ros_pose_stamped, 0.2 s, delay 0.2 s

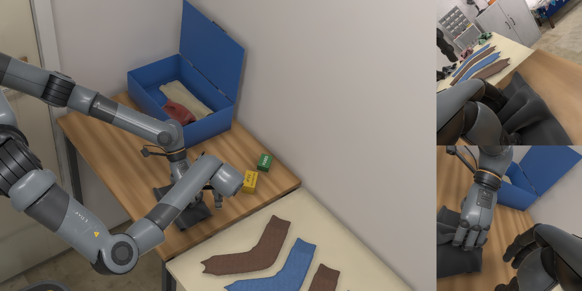R 609 -249 925, 0 -1 -100, 58 81 -1, 34, tips 17 21 124, 26 72 125, 6 72 124, -15 72 121. L 560 -120 816, -1 -3 -100, 0 100 -3, 28, tips 17 -29 122, 26 -74 124, 6 -74 124, -15 -70 121. Base. Camera -67 -1134 2242, 42 57 -70, 84 -54 7
right_pose: {position: {x: 0.6095, y: -0.2488, z: 0.9251}, orientation: {x: 0.306, y: 0.952, z: -0.004, w: 0.002}}
right_gripper: {position: 0.0341}
right_thumb: {thumb_x: 0.0169, thumb_y: 0.0212, thumb_z: 0.1236}
right_index: {index_x: 0.0258, index_y: 0.0718, index_z: 0.1248}
right_middle: {middle_x: 0.0056, middle_y: 0.0718, middle_z: 0.1244}
right_ring: {ring_x: -0.0148, ring_y: 0.0721, ring_z: 0.1213}
left_pose: {position: {x: 0.5602, y: -0.1196, z: 0.8165}, orientation: {x: -0.001, y: -1.000, z: 0.013, w: 0.006}}
left_gripper: {position: 0.0284}
left_thumb: {thumb_x: 0.0172, thumb_y: -0.0291, thumb_z: 0.1225}
left_index: {index_x: 0.0260, index_y: -0.0737, index_z: 0.1240}
left_middle: {middle_x: 0.0056, middle_y: -0.0743, middle_z: 0.1240}
left_ring: {ring_x: -0.0146, ring_y: -0.0699, ring_z: 0.1212}
base: {forward: 0.0000, left: 0.0000, turn_left: 0.000}

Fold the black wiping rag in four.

right_pose: {position: {x: 0.6099, y: -0.2487, z: 0.9248}, orientation: {x: 0.306, y: 0.952, z: -0.004, w: 0.002}}
right_gripper: {position: 0.0343}
right_thumb: {thumb_x: 0.0169, thumb_y: 0.0213, thumb_z: 0.1236}
right_index: {index_x: 0.0260, index_y: 0.0718, index_z: 0.1249}
right_middle: {middle_x: 0.0056, middle_y: 0.0718, middle_z: 0.1243}
right_ring: {ring_x: -0.0147, ring_y: 0.0715, ring_z: 0.1214}
left_pose: {position: {x: 0.5602, y: -0.1137, z: 0.8139}, orientation: {x: -0.001, y: -1.000, z: 0.012, w: 0.007}}
left_gripper: {position: 0.0931}
left_thumb: {thumb_x: 0.0173, thumb_y: 0.0111, thumb_z: 0.1223}
left_index: {index_x: 0.0291, index_y: -0.1033, index_z: 0.1240}
left_middle: {middle_x: 0.0056, middle_y: -0.1048, middle_z: 0.1246}
left_ring: {ring_x: -0.0180, ring_y: -0.1039, ring_z: 0.1221}
base: {forward: 0.0001, left: 0.0000, turn_left: 0.000}
